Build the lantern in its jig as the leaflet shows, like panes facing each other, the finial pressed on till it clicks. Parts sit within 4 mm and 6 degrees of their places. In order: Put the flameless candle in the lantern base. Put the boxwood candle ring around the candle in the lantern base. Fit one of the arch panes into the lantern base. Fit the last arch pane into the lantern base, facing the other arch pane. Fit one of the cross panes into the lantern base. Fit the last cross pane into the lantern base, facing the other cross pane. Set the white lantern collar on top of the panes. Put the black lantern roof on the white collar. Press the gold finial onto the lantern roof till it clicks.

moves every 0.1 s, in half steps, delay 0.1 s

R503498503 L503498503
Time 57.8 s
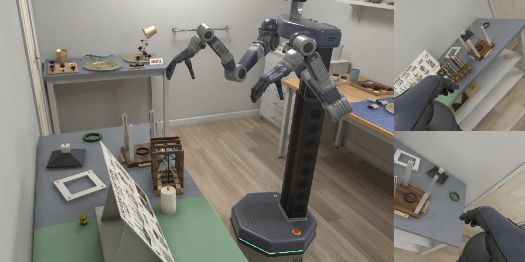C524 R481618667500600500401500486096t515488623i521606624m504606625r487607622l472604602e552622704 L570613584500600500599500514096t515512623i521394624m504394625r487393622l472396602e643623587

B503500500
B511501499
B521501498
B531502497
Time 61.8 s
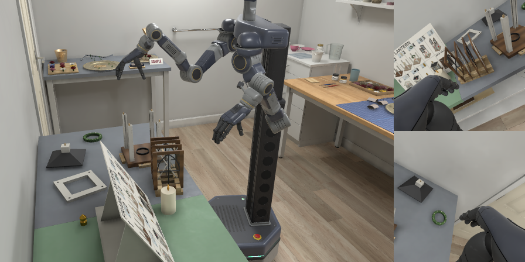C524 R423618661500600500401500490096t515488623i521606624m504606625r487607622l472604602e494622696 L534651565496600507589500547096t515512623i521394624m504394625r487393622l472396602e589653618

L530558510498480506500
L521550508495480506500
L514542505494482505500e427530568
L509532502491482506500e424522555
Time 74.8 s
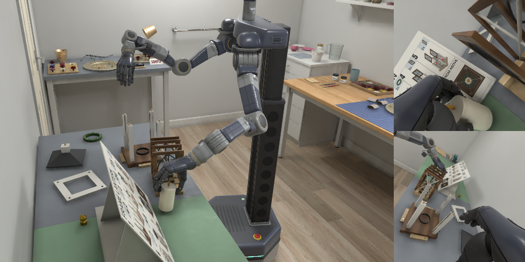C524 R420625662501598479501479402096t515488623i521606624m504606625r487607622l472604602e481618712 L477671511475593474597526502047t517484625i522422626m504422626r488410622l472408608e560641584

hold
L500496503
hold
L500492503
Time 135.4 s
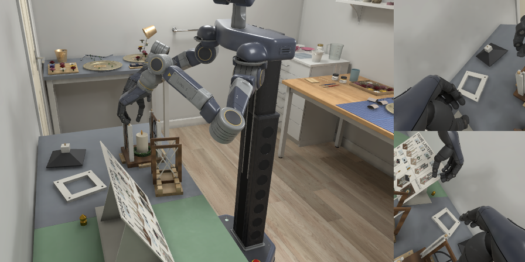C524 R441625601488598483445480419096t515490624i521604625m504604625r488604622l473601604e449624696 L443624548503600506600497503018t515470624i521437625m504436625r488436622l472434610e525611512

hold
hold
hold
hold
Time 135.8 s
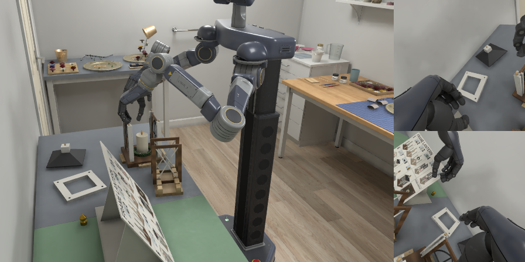C524 R441625602488598483445479419096t515490624i521604625m504604625r488604622l473601604e448624696 L443623549503600505600497503018t515470624i521437625m504436625r488436622l472434610e526611512

hold
hold
hold
hold
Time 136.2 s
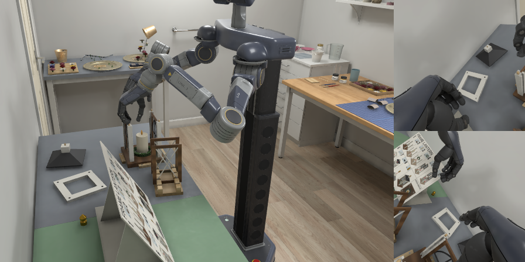C524 R442625602488598483445479419096t515490624i521604625m504604625r488604622l473601604e448624696 L443624549503600505600497503018t515470624i521437625m504436625r488436622l472434610e526611512

B506500500
B516500500
B523500500
B521500500
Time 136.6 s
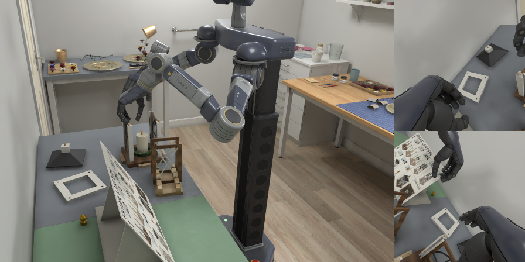C524 R439624600487598483445479419096t515490624i521604625m504604625r488604622l473601604e443624693 L440623548503600505600497503018t515470624i521437625m504436625r488436622l472434610e520611510

B512500500
hold
hold
hold
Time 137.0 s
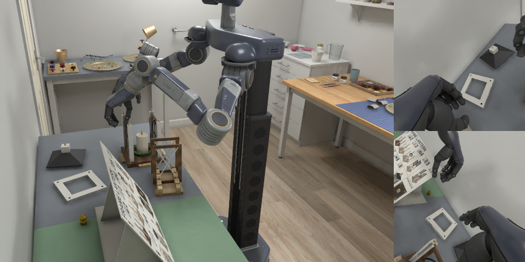C524 R432625598488598483445480419096t515490624i521604625m504604625r488604622l473601604e440623692 L434624545504600505600496503018t515470624i521437625m504436625r488436622l472434610e517611509

hold
hold
hold
hold
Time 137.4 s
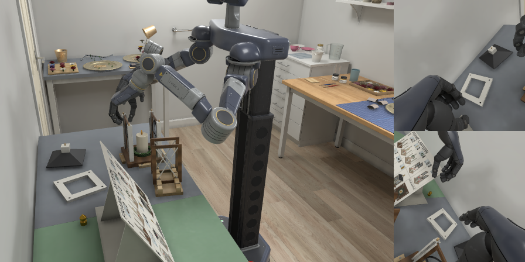C524 R433625599488598483444479419096t515490624i521604625m504604625r488604622l473601604e440624692 L435624546503600505600497503018t515470624i521437625m504436625r488436622l472434610e517611509

hold
hold
R498498530500492500500 L517500505500512500500t500498500i500502500m500503500r500503500l500503500
R489500557500484500500 L525504506500522500500i500501500m500501500
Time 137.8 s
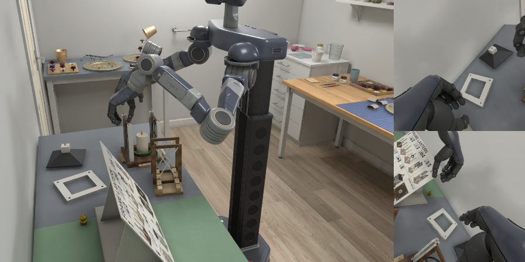C524 R434625599488598483445479419096t515490624i521604625m504604625r488604622l473601604e441624695 L436623546503600505600497502018t515470624i521437625m504436625r488436622l472434610e518612509

R484500579500480500500 L532506508498530501500t501492498i500504499m501502499
R483498591500476500500 L539506510498536501500t500499500i500501500m500501500
R482498596499474498500 L542506508498536501500t500495498i500503499m500503499
R482498596500474500500e558518563 L542508508500536503500t499502502i500500501m500501501
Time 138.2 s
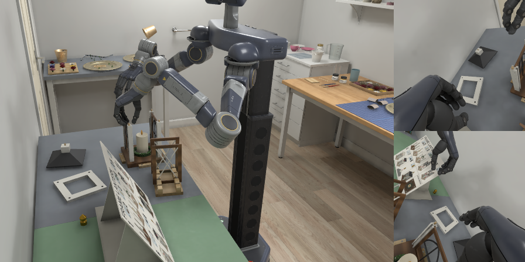C524 R430625617491598481459479411096t515490624i521604625m504604625r488604622l473601604e453630711 L443625547504600504598497478011t516465623i521440625m504439625r488439622l472436610e525616509

R482500593500472500500e551512551 L541510506500536500500t500498500i500501500m500501500
R482500593500472500500e544508539 L541510506500536500500t500503502i500499501m500499501
R481500595500474500500 L539510507498538501500t500502500
R482498593500474500500 L539510507498538501500
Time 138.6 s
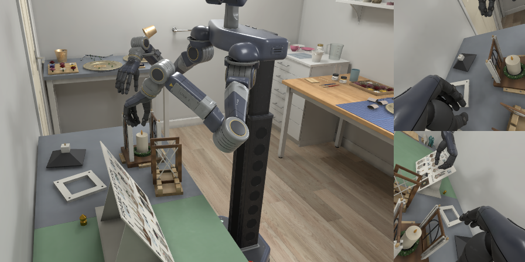C524 R426625637495598479478479405096t515490624i521604625m504604625r488604622l473601604e464633720 L451627548503600502588498452011t515466624i521440625m504440625r488439622l472436610e530621509

R482498593500474500500 L541512506500536500500e520510502
R483500591501474502500 L541512506500536500500
R487500574503478500500 L539514507498536501500
R491500553502484499500 L538516506498536501500
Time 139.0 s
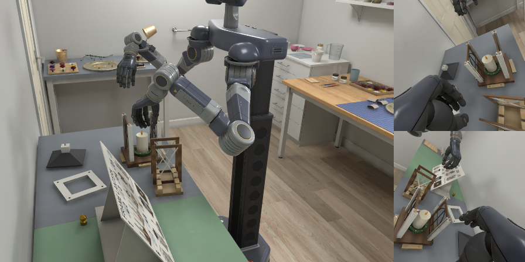C524 R422625657499598478497478403096t515490624i521604625m504604625r488604622l473601604e468631724 L460630550503600500571498429013t515467624i521440626m504439626r488439622l472436610e534624510

R496498527 L538518506500536500500
R501498507501498502500 L538518506500536500500
L537520504500536500500e516502500
L534524504498538501500e521486491
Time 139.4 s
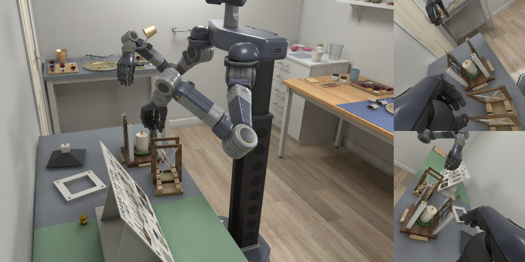C524 R421625662500598478502478402096t515490624i521604625m504604625r488604622l473601604e467631725 L468634551502600499549498413013t515467624i521440626m504439626r488439622l472436610e538626511

L529528505498536501500e518490493
L524530504500534500500e512492496
L515532503500528500500e509490495
L508530501500518500500e506496498
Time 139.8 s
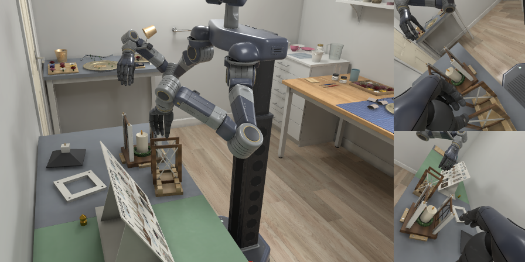C524 R421625662500598478502478402096t515490624i521604625m504604625r488604622l473601604e468631725 L473641552501600498524498403013t515467624i521440626m504439626r488439622l472436610e541624510

L504518502e503502500
hold
hold
hold
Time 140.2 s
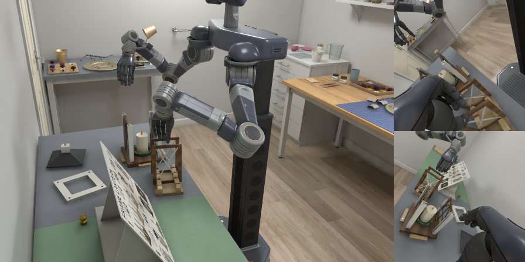C524 R421625662500598479502479402096t515490624i521604625m504604625r488604622l473601604e467631725 L474644552501600498519498402013t515467624i521440626m504439626r488439622l472436610e542624510

L499514498498500501500
L496530495496500501500
L499534496
L502528499
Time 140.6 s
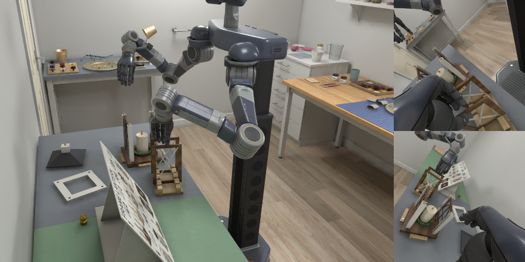C524 R421625662500598479502479402096t515490624i521604625m504604625r488604622l473601604e467631725 L473649551500600496519496402013t515467624i521440626m504439626r488439622l472436610e542626511

L503516500
hold
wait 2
Lt500493500i500506499m500506498
hold
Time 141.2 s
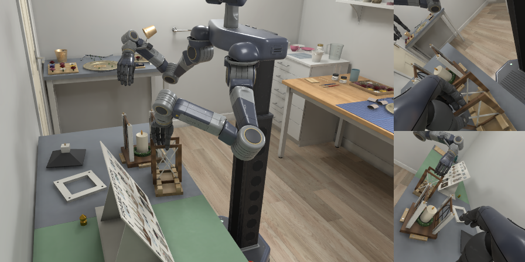C524 R421625662500598479502479402096t515490624i521604625m504604625r488604622l473601604e467631725 L473652551500600496519496402013t515467624i521440626m504439626r488439622l472436610e543628512

Lt501492499i500506498m500506497
Lt501493499i499507498m500506498
Lt502489497i499507497
Lt501488497i499507497m501506498
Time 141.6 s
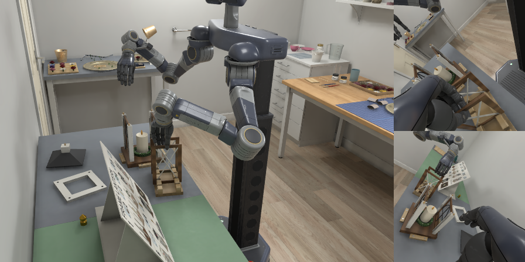C524 R421625662500598479502479402096t515490624i521604625m504604625r488604622l473601604e467631725 L473651551500600496519496402001t515462625i521446624m504446624r488439622l472436610e543628512

Lt502486495i500507497m501507496
Lt501485495
Lt501485495m501507496
Lt501484494
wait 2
L501482502
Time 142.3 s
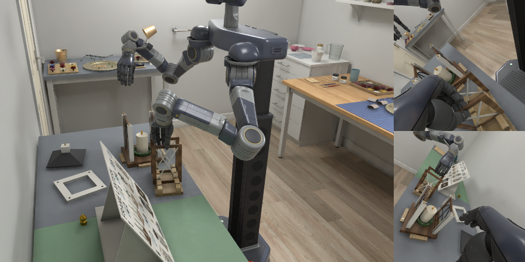C524 R421625662500598479502479402096t515490624i521604625m504604625r488604622l473601604e467631725 L473651551500600496519496402000t515461624i522446624m505446624r488439622l472436610e543628512

L501462502
L501452502
L502454503e486474486
L502472503e494480489
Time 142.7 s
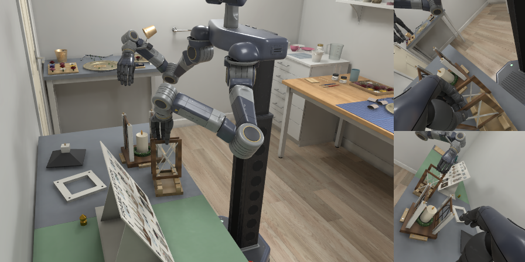C524 R421625662500598479502479402096t515490624i521604625m504604625r488604622l473601604e467631725 L473644551500600496519496402000t516461624i522445624m505446623r488439622l472436610e540623509

hold
hold
hold
hold
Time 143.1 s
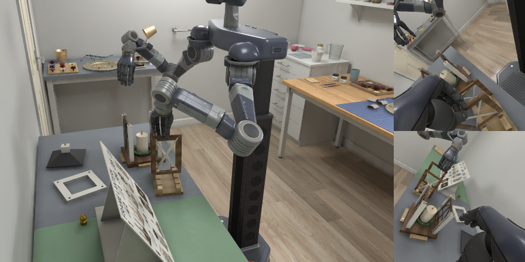C524 R421625662500598479502479402096t515490624i521604625m504604625r488604622l473601604e468631725 L473641552500600496519496402000t516461624i522445624m505446623r488439622l472436610e540622509

hold
L502498499
hold
L502500499
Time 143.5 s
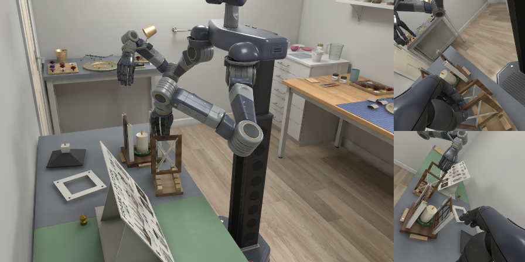C524 R421625662500598479502479402096t515490624i521604625m504604625r488604622l473601604e468631725 L473641551500600496519496402000t516461624i522445624m505446623r488439622l472436610e540622509

hold
hold
hold
L501468502500498500500
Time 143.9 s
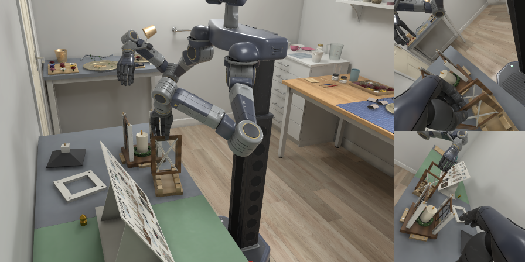C524 R421625662500598479502479402096t515490624i521604625m504604625r488604622l473601604e468631725 L473642551500600496519496402000t516461624i522445624m505446623r488439622l472436610e540622509

L498434504500496500500
L496412511500496500500
L491404517500496500500e469422474
L486402527500494500500e467406475
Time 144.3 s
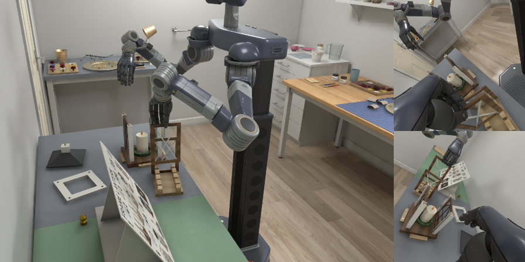C524 R421625662500598479502479402096t515490624i521604625m504604625r488604622l473601604e468631725 L471624553500600496522496402000t516461624i522445624m505446623r488439622l472436610e534611505

L479406537e458414485
L473414550501496502500e445428498
L466424560501494502500e435436508
L458438569502494499500e424444517
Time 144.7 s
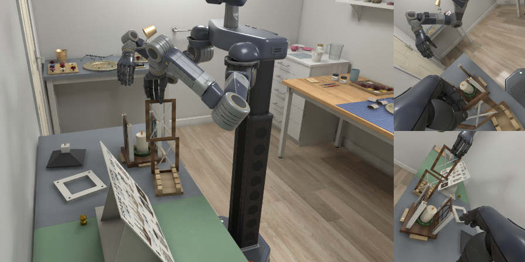C524 R421625662500598479502479402096t515490624i521604625m504604625r488604622l473601604e468630725 L465605564500600497526497403000t516460624i522445624m505446623r488439622l472436610e522593504

Re497496505 L454450577502494499500e423448526
L453466582e425454532
L451478586501496502500e423468538
L452494584501494502500e424488543
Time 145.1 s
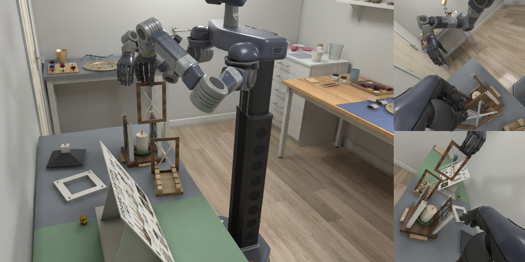C524 R421625662500598479502479402096t515490624i521604625m504604625r488604622l473601604e468630726 L454597582501600497529497404000t516460624i522445624m505446623r488439622l472436610e505583511

L454508577e436496541
L467524557500496500500e457500532
L481530533
L494520512501498502500
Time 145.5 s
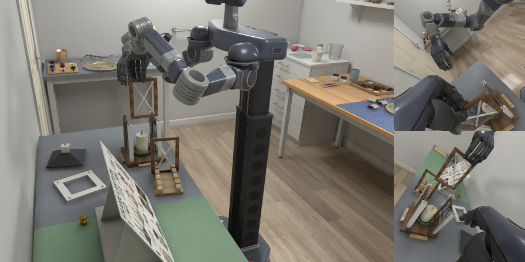C524 R420625663500598478502478402096t515490624i521604625m504604625r488604622l473601604e467630726 L445601595502600497532497405000t516460624i522445624m505446623r488439622l472436610e495583518

hold
hold
L504498499
hold
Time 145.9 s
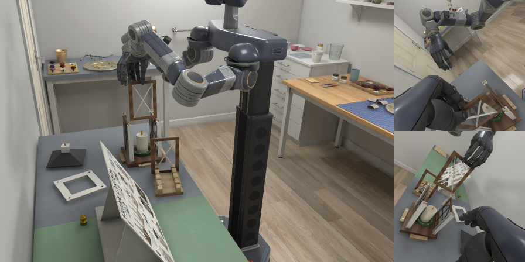C524 R421625662500598479502479402096t515490624i521604625m504604625r488604622l473601604e467630726 L445602595501600498532497405000t516460624i522445624m505446623r488439622l472436610e495584518

hold
L503512500500502500500
L504524499
L504518499500502500500
